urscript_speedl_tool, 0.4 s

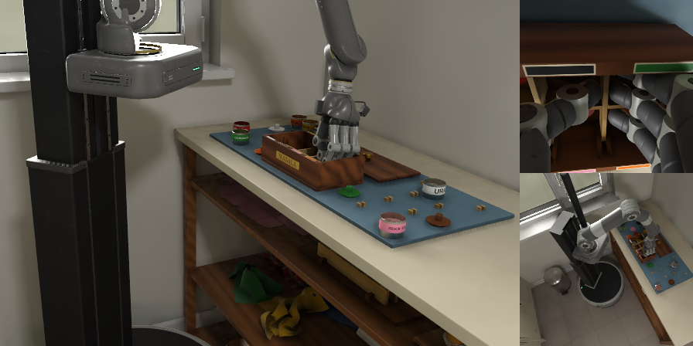R 194 463 1410, -9 98 -18, 48 -12 -87, 6, tips 0 -17 176, 30 12 177, 0 13 178, -30 14 178. Base. Camera 516, 1 33 94, 100 -4 0

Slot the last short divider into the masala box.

speedl(in_tool([-0.022, 0.014, -0.130, 0.00, 0.00, 0.00]), a=5)
rq_move(227)
set_thumb([0.000, -0.007, 0.000])
set_index([0.000, 0.014, 0.002])
set_middle([0.000, 0.009, 0.000])
set_ring([0.000, 0.004, 0.000])
set_base([0.000, 0.000, 0.000])
